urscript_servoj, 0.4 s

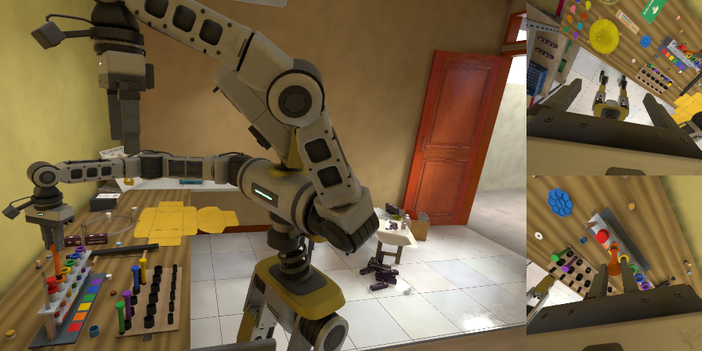R joints 87 41 -83 57 85 -94 -28, 568 -349 244, -1 -1 -100, 69 -72 0, 23. L joints 150 0 -137 44 -21 111 -149, 439 78 611, 0 0 -100, 0 -100 0, 110. Torso joints 462. Base. Camera 517 573 693, -55 -79 -27, -83 56 7
servoj([1.5233, 0.7194, -1.4539, 0.9910, 1.4846, -1.6328, -0.4963]) # right
rq_move(202) # right
servoj([2.6176, -0.0065, -2.3900, 0.7729, -0.3707, 1.9394, -2.5976]) # left
rq_move(0) # left
set_torso([0.462])
set_base([0.000, 0.000, 0.0000])

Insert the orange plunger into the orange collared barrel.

servoj([1.4389, 0.7067, -1.4533, 0.9690, 1.4613, -1.5489, -0.5051]) # right
rq_move(225) # right
servoj([2.6120, -0.0109, -2.3906, 0.7628, -0.3714, 1.9431, -2.5996]) # left
set_base([0.000, 0.000, -0.0002])
